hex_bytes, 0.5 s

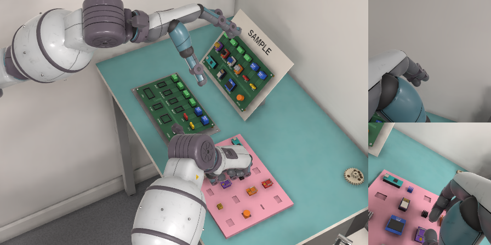R 122 1116 734, 1 100 5, 93 -3 36, 6, tips 24 38 133, 27 75 135, 8 55 92. L 71 721 792, 70 66 -26, -51 21 -84, 119, tips 21 14 152, 30 -130 154, 6 -130 154. Base. Camera 1988, 0 77 64, 100 0 0

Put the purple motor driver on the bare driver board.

7F37FA914800800800F7080081980780081980D7FA7FD816800800800800800800000800800800800800800800800800800800800
